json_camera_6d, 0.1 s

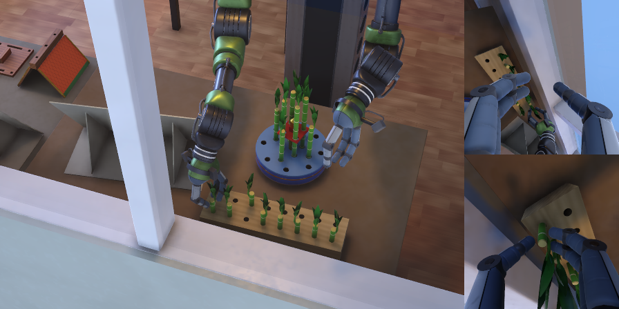R -57 119 1847, 14 73 67, 69 -56 46, 20, tips 0 -18 146, 12 19 146, -12 18 146. L 234 12 1580, -26 90 34, -62 11 -77, 34, tips 0 26 145, 12 -24 146, -12 -25 147. Base. Camera 1602, -2 -65 -76
{"right": {"position": [-0.057, 0.119, 1.847], "rotation": [-0.709, -0.397, 0.583, 0.690, -0.561, 0.458], "gripper": 0.020, "thumb": [0.000, -0.018, 0.146], "index": [0.012, 0.019, 0.146], "middle": [-0.012, 0.018, 0.146]}, "left": {"position": [0.234, 0.012, 1.580], "rotation": [0.739, 0.413, -0.532, -0.622, 0.114, -0.775], "gripper": 0.034, "thumb": [0.000, 0.026, 0.145], "index": [0.012, -0.024, 0.146], "middle": [-0.012, -0.025, 0.147]}, "base": [0.000, 0.000, 0.000]}

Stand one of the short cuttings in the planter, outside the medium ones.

{"right": {"position": [-0.055, 0.122, 1.849], "rotation": [-0.710, -0.395, 0.583, 0.689, -0.560, 0.460], "gripper": 0.017, "thumb": [0.000, -0.018, 0.146], "index": [0.012, 0.017, 0.146], "middle": [-0.012, 0.016, 0.147]}, "left": {"position": [0.233, 0.011, 1.580], "rotation": [0.739, 0.413, -0.533, -0.622, 0.114, -0.775], "gripper": 0.034, "thumb": [0.000, 0.026, 0.145], "index": [0.012, -0.025, 0.146], "middle": [-0.012, -0.025, 0.146]}, "base": [0.000, 0.000, 0.000]}
